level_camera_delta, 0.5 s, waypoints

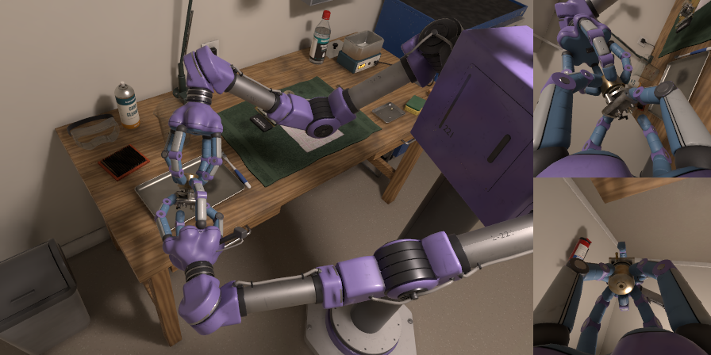R -117 703 603, -6 67 -74, 90 -28 -33, 41, tips 0 -31 178, 30 0 178, 0 29 178, -31 1 177. L -118 738 559, -27 0 96, 91 32 25, 38, tips 0 27 176, 60 0 179, -2 -30 178, -59 0 178. Camera 993, 8 75 66, 99 -10 0

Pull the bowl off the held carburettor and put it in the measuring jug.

R501486515500500500486t500533480i455500468m500456468r545499470 L500500499500500500485t500472484i500500500m501552456r500500500
